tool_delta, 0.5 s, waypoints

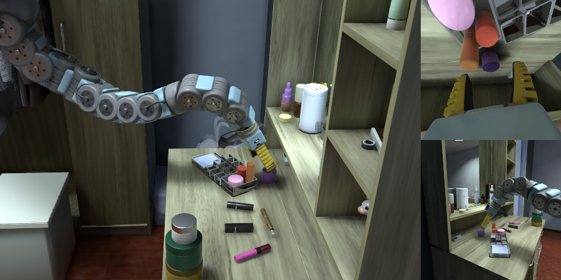R 174 686 1234, 43 88 18, -40 0 92, 80. Base. Camera 761, 1 45 90, 100 -1 0

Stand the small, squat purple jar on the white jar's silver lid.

R499499562500508500499
